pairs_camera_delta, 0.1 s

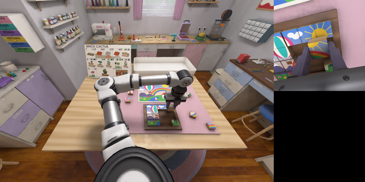R 217 98 604, -1 70 71, 100 1 0, 35. Base. Camera 577, 0 -71 -71

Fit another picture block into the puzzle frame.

position x=+12 y=+13 z=-5 rotation rx=-0.1 ry=+0.1 rz=-0.1 grip=-5 | base forward=+0 left=+0 turn_left=+0.0
